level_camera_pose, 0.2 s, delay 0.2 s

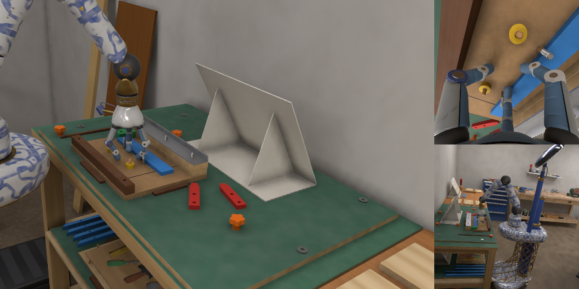R -215 546 1166, 1 100 -1, 79 -1 61, 51, tips 0 -33 146, 30 17 146, -27 18 146. Base. Camera 593, 3 39 92, 100 -8 0
R446636542501600499579499561051t500500500i500500500m500500500 B500500500

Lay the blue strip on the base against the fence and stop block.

R446637541501600500579499561040i499499501m497498501
